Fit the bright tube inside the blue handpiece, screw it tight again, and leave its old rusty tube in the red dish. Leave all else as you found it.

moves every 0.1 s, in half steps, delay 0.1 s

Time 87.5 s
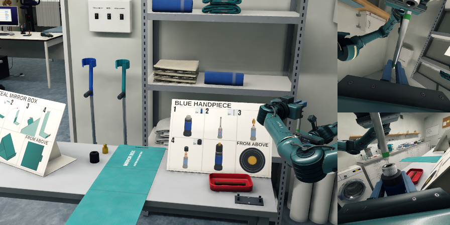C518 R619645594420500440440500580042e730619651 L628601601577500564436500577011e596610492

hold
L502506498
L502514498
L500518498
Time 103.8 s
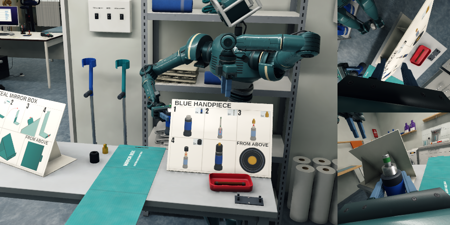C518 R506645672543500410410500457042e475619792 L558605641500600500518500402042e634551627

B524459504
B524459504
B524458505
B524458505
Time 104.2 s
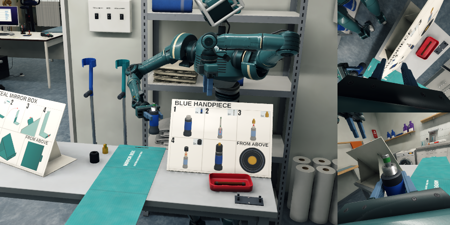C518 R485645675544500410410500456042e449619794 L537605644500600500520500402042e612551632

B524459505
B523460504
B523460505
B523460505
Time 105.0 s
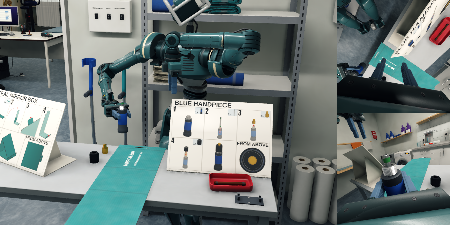C518 R449645679547500411411500453042e409619797 L502605650500600500522500403042e576551639

B520465504
B519467504
B518469504
B517470503
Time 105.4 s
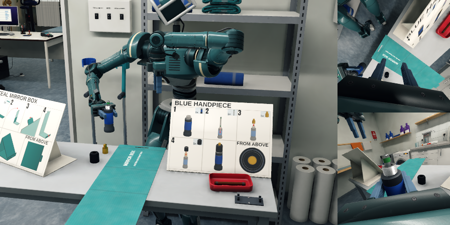C518 R435645680547500412412500453042e397619798 L488605651500600500523500403042e565551641

B516471503
B516473503
B515476503
B513478503
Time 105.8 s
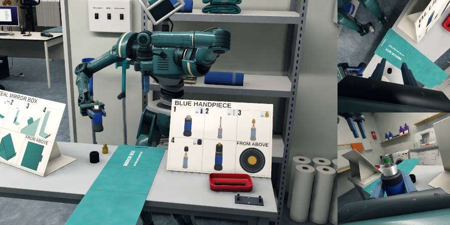C518 R421645681548500412412500452042e379619798 L474605653500600500524500403042e549551643

B511479502
B510481502
B509484502
B508487502
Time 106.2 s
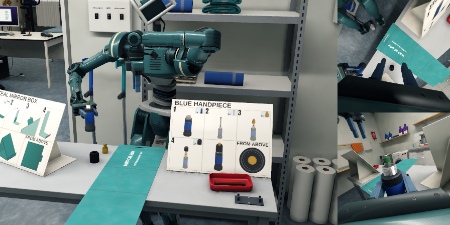C518 R412645682549500413413500451042e370619799 L466605654500600500525500403042e541551645

B507489501
B506491501
B504493501
B502495501
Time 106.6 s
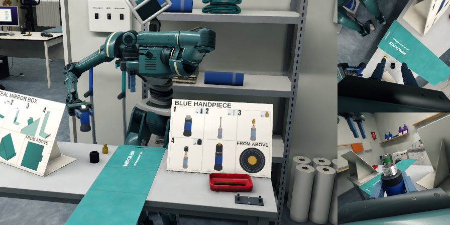C518 R408645681549500413413500451042e365619798 L461605654500600500525500403042e537551645

hold
B500497503
B501493509
B502487517
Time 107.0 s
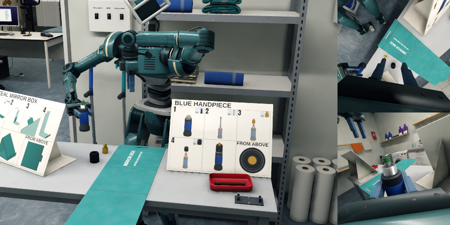C518 R407645681550500413413500450042e363619798 L462605654500600500527500404042e536551647

B502482525
B503477532
B504472538
B504468543
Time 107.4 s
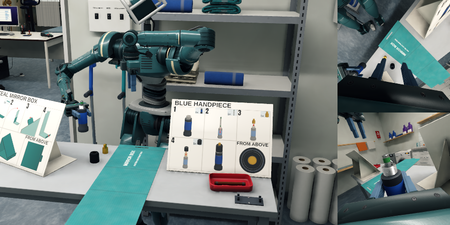C518 R406645679558500418418500442042e352619791 L463605657500600500535500406042e538551656

B504466546
B505465548
B505463550
B505463551
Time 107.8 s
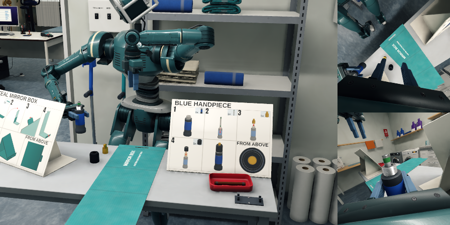C518 R405645675569500427427500431042e335619779 L464605662500600500548500412042e538551671

B505464550
B505466547
B504468544
B504471540
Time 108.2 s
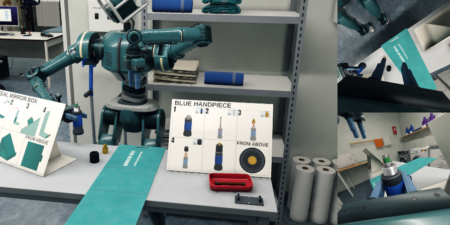C518 R404645672578500438438500422042e321619764 L464605666500600500560500420042e537551687

B503475534
B503480528
B502485520
B501491513
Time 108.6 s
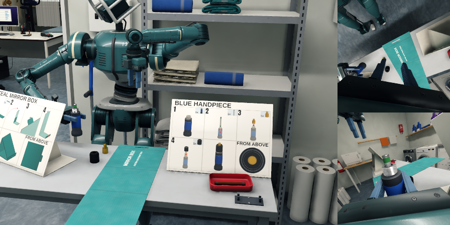C518 R404645669583500444444500417042e314619756 L464605669500600500566500425042e535551694

B500496505
hold
hold
hold
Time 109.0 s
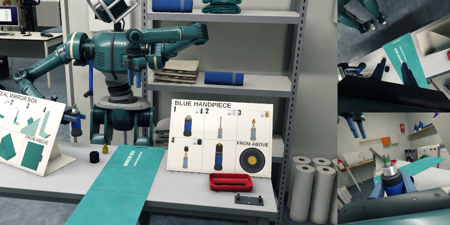C518 R404645669584500445445500416042e312619753 L464605669500600500567500426042e535551696

hold
L469538490500466500500
L439576479500432500500
L423594474500418498500
L423594474500416500500
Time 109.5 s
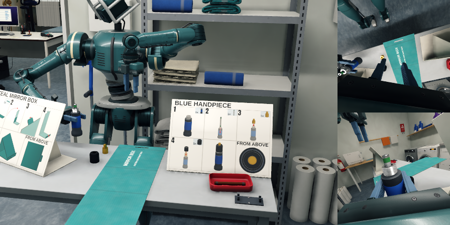C518 R404645669584500445445500416042e312619753 L456615666500600500587500450042e525553689

L425594474498416500500e416516458
L425592474498416500500
L427592475498418500500
L433594478500426502500
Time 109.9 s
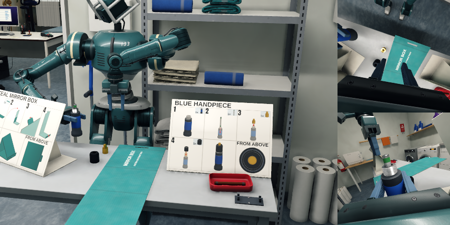C518 R404645669584500445445500416042e312619753 L442632662501600500600499501042e511556683

L448594483500444502500
L466592488498462502500
L483582493498480500500
L494568497
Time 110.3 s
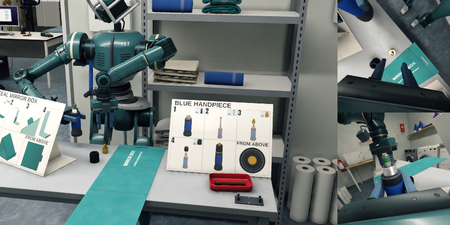C518 R404645669584500445445500416042e312619753 L431655658500600500590500544042e495568677

L500548500
L502530502
L500516500500498502500
L500508500
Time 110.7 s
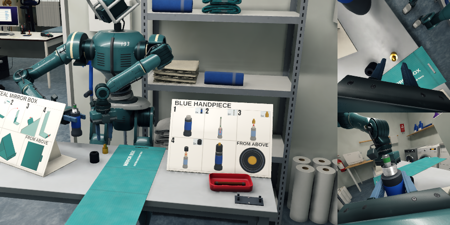C518 R404645669584500445445500416042e312619753 L431664658500600500590500544042e494573676

hold
L500500500
L500500500
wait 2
L500520502
L500540502
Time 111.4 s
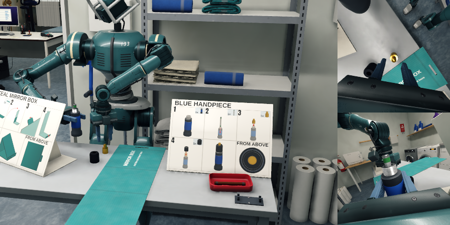C518 R404645669584500445445500416042e312619753 L430665657500600500589500545042e494574676

L500548502
L500542500
L502540500
L502538500
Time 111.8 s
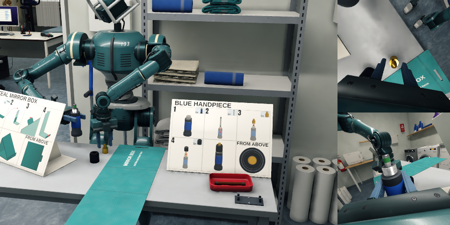C518 R404645669584500445445500416042e312619753 L430674657500600500589500545042e492580676

L500524500
hold
L500500502
L500500502500500500460
